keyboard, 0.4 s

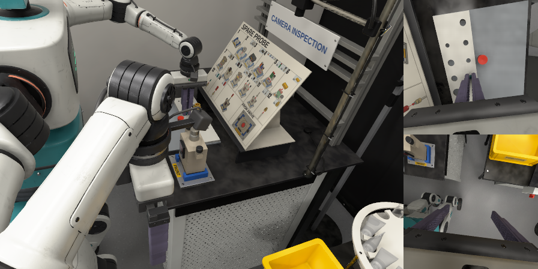R -53 429 283, 0 100 0, 36 0 -93, 128. L -2 624 908, 0 100 0, -94 0 -35, 8. Base. Camera 653, 6 63 78, 100 -9 0

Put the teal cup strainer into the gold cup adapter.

L> d3 r57 s25 x8
